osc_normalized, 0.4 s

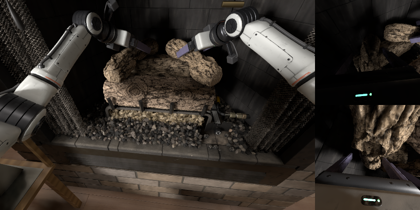R 794 -80 843, 76 33 -56, -46 88 -9, 118. L 807 169 848, 80 -33 -51, -41 -91 -6, 118. Base. Head 6 40. Camera 155 8 1066, 76 8 -64, 10 -100 0

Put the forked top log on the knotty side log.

[-0.098, -0.056, 0.177, 0.086, -0.297, -0.034, -0.85, -0.267, -0.061, 0.184, 0.091, -0.216, 0.037, -0.84, 0.000, 0.000, 0.000, 0.000, 0.000]
